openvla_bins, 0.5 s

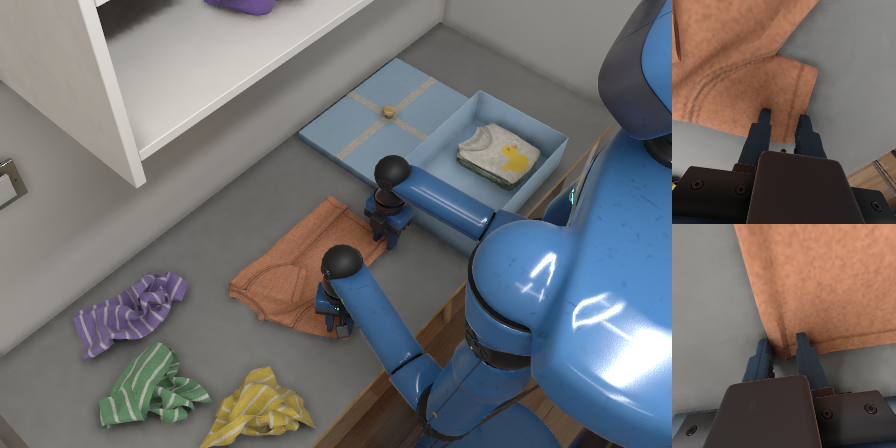R 112 34 1644, -1 61 79, -77 -52 38, 28. L 8 210 1505, -1 61 79, 99 13 -9, 29. Base. Camera 1333, 1 -61 -79

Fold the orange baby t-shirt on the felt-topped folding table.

128 129 128 128 128 128 29 128 128 128 127 127 129 35 128 128 128
